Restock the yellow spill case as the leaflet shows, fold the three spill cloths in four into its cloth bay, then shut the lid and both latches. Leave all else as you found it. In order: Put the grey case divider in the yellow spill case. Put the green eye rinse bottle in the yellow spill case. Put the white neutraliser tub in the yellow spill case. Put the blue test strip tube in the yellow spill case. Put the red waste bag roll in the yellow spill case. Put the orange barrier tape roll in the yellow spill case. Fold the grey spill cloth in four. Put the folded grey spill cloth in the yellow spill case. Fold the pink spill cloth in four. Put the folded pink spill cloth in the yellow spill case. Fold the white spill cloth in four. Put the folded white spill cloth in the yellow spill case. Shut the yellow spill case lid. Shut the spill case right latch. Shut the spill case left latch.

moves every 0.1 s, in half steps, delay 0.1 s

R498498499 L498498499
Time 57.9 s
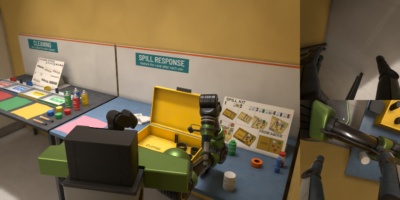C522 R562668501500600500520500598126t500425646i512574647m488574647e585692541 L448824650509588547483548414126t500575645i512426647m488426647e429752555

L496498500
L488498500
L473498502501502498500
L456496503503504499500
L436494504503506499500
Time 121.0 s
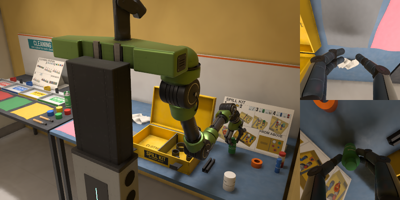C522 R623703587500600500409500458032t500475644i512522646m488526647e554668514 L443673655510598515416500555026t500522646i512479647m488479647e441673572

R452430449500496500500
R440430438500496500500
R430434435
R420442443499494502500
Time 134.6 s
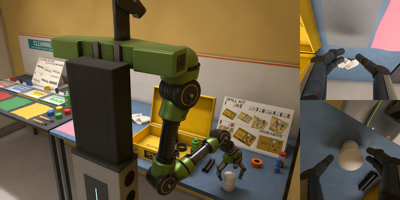C522 R598710515500600500400500502079t500451645i512548646m488547646e511676469 L443672655510598515416500555026t500522646i512479647m488479647e441673572

hold
Rt500505500i500494500m500494500
hold
Rt500505500
Rt500505500i500495500m500495500
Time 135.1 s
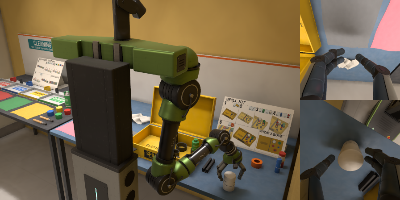C522 R598711515500600500400500502070t500455645i512543646m488542646e511676469 L443672655510598515416500555026t500522646i512479647m488479647e441673572

Rt500505500i500495500m500495500
Rt500505500i500495500m500495500
Rt500505500i500495500m500495500
Rt500505500i500495500m500495500
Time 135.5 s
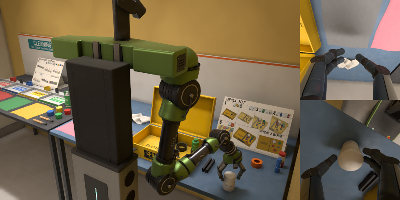C522 R598711515500600500400500502059t500461645i512537646m488537646e511676469 L443672655510598515416500555026t500522646i512479647m488479647e441673572

Rt500505500i500495500m500495500
Rt500505500i500495500m500495500
Rt500505500i500495500m500500501
Rt500500501m500501500
Rt500504500i500497500m500496500
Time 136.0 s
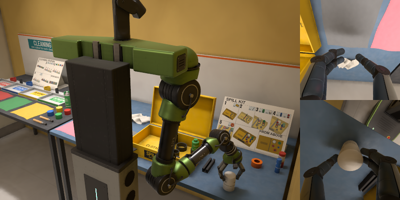C522 R598711515500600500400500502051t500465646i512533646m488534647e511676469 L443672655510598515416500555026t500522646i512479647m488479647e441673572

Rt500513497i500491498m500489498
Rt500522494i500485497m500483497
Rt500522493i500483496m500483496
Rt500522494i500482496m500481496
hold
